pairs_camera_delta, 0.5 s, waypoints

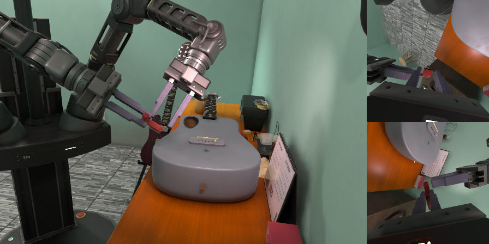R -92 -8 673, 85 53 9, 50 -84 23, 13. L -52 -9 710, -50 84 -22, 84 53 9, 40. Camera 1265, 4 -94 -34

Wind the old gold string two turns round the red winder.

R: position x=+1 y=+0 z=+0 grip=-13 | L: position x=+59 y=-68 z=+66 rotation rx=-3.5 ry=-10.6 rz=-5.9
